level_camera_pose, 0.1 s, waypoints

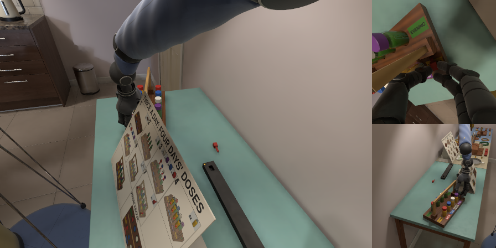R -194 479 613, -6 94 33, -39 28 -87, 4, tips 0 -15 176, 15 16 178, -15 9 176. Camera 543, 4 62 78, 100 -6 0
R452620403494594533461528413004t500500500i500500500m500500500

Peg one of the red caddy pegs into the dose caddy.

R453620403502594533463532412000t500504499i500491496m500501500
